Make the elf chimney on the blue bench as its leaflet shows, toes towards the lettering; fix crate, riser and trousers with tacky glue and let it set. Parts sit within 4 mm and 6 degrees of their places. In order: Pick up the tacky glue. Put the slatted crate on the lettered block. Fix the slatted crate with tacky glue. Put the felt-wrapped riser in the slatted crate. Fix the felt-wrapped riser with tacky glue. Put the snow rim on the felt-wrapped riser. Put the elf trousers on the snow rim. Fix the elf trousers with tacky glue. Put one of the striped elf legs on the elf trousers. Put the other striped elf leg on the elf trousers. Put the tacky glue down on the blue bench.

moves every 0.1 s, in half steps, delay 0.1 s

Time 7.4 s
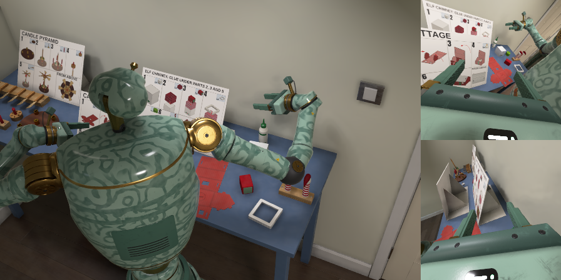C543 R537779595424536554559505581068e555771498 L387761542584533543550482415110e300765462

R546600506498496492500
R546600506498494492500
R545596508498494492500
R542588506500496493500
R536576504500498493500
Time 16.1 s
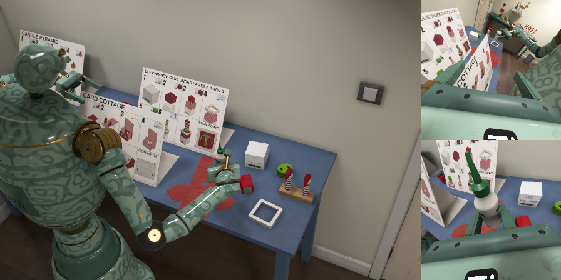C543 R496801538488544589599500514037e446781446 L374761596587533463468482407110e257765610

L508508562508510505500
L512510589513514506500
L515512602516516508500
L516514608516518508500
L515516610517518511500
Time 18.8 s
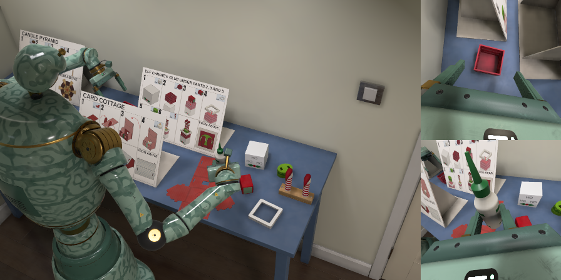C543 R496801538488544589599500514037e446781446 L377815661549580464441500419110e298763630

L523550486
L520542487502502501500
L519540486
L517538485
L517536485
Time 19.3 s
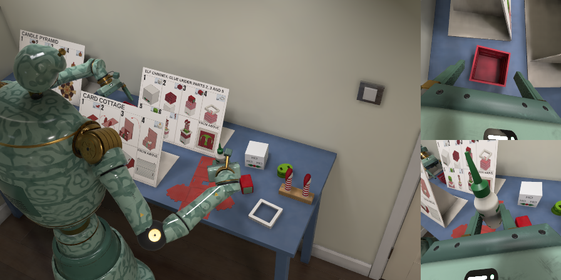C543 R496801538488544589599500514037e446781446 L383829656548580464440500420110e305769628

L515532488
L514528490
L508518495
hold
hold
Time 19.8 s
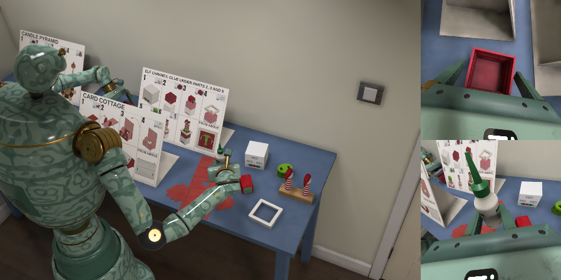C543 R496801538488544589599500514037e446781446 L387835654548580464440500420110e309772626

hold
hold
L500498500500500500462
hold
hold
hold
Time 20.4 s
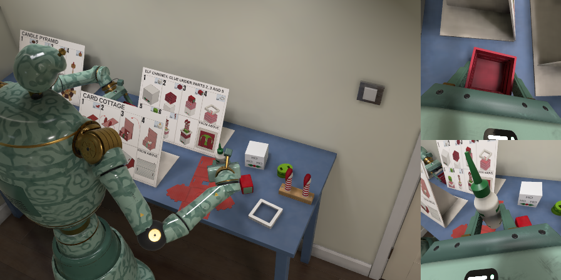C543 R496801538488544589599500514037e446781446 L387835654548580464440500420079e309772626

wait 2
L498468499500500500490
L501434498
L502406497e470472514
L503396492498500499500
L503390492
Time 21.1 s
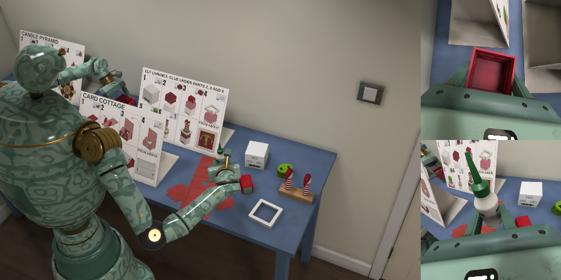C543 R496801538487544589599500514037e446781446 L387821654548580465440500420079e305768628

L502388489
L504388486
L506390480
L507400474
L510412470
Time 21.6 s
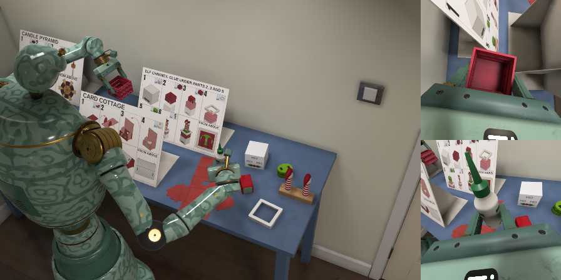C543 R496801538487544589599500514037e446781446 L388793650548580465440500420079e299758632

L507432474
L505452482
L502476489
hold
hold
